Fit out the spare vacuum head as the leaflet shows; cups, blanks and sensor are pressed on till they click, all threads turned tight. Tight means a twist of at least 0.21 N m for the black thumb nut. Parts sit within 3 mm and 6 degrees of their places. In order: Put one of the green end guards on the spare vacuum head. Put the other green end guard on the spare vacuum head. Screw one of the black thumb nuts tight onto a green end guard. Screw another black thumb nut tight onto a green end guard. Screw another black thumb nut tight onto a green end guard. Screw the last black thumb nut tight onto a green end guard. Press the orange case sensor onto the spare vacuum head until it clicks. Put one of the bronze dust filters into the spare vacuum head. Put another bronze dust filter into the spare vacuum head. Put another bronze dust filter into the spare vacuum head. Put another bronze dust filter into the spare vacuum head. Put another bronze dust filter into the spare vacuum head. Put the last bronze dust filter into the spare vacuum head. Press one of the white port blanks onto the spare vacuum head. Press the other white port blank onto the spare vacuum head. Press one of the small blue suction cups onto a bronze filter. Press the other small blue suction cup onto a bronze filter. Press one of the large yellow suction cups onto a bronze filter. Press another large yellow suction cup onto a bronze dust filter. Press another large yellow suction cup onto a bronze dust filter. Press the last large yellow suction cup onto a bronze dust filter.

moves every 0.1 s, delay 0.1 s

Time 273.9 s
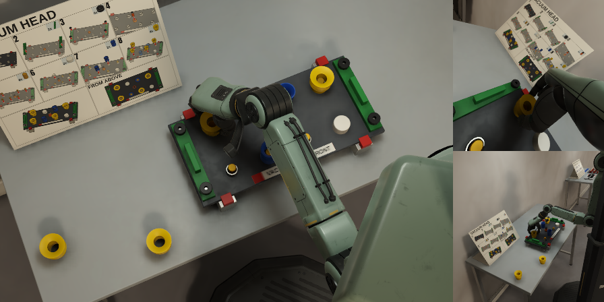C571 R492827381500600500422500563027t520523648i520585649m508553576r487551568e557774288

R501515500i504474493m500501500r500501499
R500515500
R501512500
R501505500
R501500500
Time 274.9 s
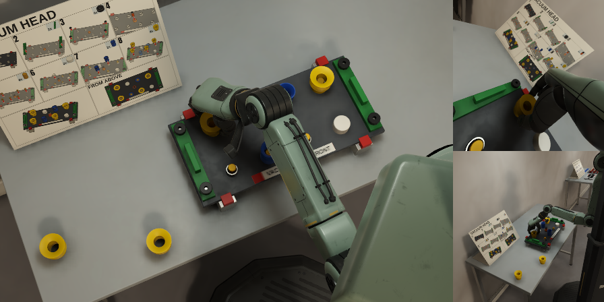C571 R492827380500600500422500563028t520523648i520586649m508554576r487552567e557774288

hold
R500498500t501518497i503482496
Rt500504499i500496499
Rt501500500i500501500
Rt500499500
Ri500501500
R501499500
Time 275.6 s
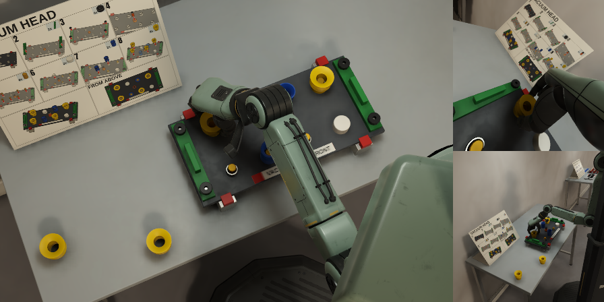C571 R492827381500600500422500563031t520521649i520588650m508554576r487552567e557774288

R501499500t500497500i500503500
R500497499t499494500i500508500m500499505r500498504
R496490497500498500500t499491500i500512500m500500507r500498506
R491483493500496500500t500491500i500512500m500500507r500499506
R480483484500494500500i500507500m500500507r500499507
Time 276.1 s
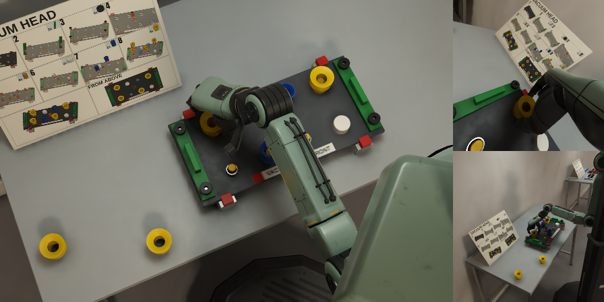C571 R491823380500600500421500561043t519514649i519598650m508553582r487550572e556774288

R470488476500492500500t500497500m500499506r500499506
R464493471499491500500r500499505
R462496469499490500500m499500502
R461499468500490500500
R461500468500490501500m500500501
